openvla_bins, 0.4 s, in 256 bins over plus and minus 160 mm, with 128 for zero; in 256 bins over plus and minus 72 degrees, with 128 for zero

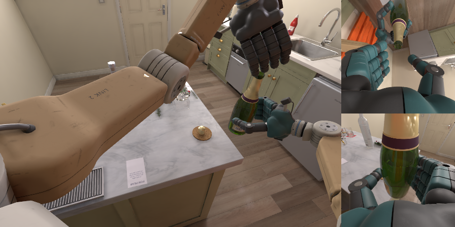R 318 5 728, -68 -25 69, 69 -52 50, 82, tips 0 -55 180, 43 52 184, 14 52 184, -14 52 184, -43 52 184. L 306 -183 555, 53 65 55, 6 -67 74, 57, tips 0 43 180, 43 -40 183, 14 -40 183, -14 -40 183, -43 -40 183. Camera 655, -1 -75 -66

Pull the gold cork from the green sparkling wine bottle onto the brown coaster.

127 128 128 128 128 128 110 128 128 128 128 128 128 128 128 128 128 128 128 128 128 128 128 141 140 128 128 128 94 128 128 128 128 128 128 128 128 128 128 128 128 128 128 128
